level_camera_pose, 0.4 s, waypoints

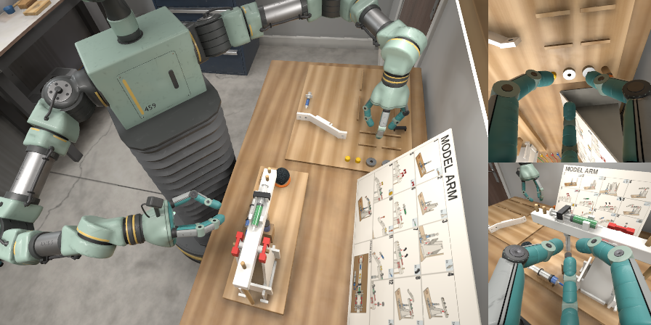R -135 558 270, 94 23 24, 11 49 -87, 20, tips 0 -18 146, 15 9 147, -16 9 147. L 310 675 574, -2 99 -14, 99 4 13, 47, tips 0 31 146, 27 -15 147, -27 -16 147. Base. Camera 799, -11 81 58, 99 13 0
R466640318594523524511549413020t500500500i500500500m500500500 L577669393498599486599504513047t500500500i500500500m500500500 B500500500

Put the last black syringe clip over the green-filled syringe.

R466640318594523524511549413019t500501500 L600680410497597475593512536047t500501500
